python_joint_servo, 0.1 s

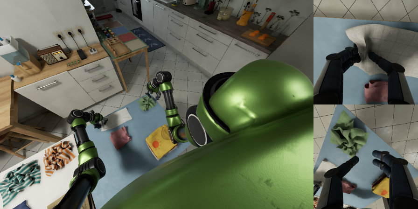R joints 19 8 118 35 -101 134, 502 -299 977, 0 0 -100, -74 -67 0, 31, tips 0 -25 146, 12 24 147, -12 23 147. L joints -1 22 73 40 -95 92, 600 139 835, 0 0 -100, -4 -100 0, 14, tips 0 15 142, 12 -16 145, -12 -17 145. Torso joints 658. Base. Camera 90 -40 1649, 43 -30 -85, -58 -82 0
right.servo_j([0.326, 0.132, 2.062, 0.605, -1.762, 2.332])
right.gripper.move(0.031)
right.move_thumb(0.000, -0.025, 0.146)
right.move_index(0.012, 0.024, 0.147)
right.move_middle(-0.012, 0.023, 0.147)
left.servo_j([-0.018, 0.386, 1.272, 0.705, -1.651, 1.607])
left.gripper.move(0.014)
left.move_thumb(0.000, 0.015, 0.142)
left.move_index(0.012, -0.016, 0.145)
left.move_middle(-0.012, -0.017, 0.145)
torso.move(0.658)
base.move(0.000, 0.000, 0.000)

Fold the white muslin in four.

right.move_middle(-0.012, 0.024, 0.147)
left.servo_j([-0.024, 0.384, 1.273, 0.705, -1.647, 1.610])
left.gripper.move(0.006)
left.move_thumb(0.000, 0.011, 0.141)
left.move_index(0.012, -0.011, 0.144)
left.move_middle(-0.012, -0.012, 0.144)
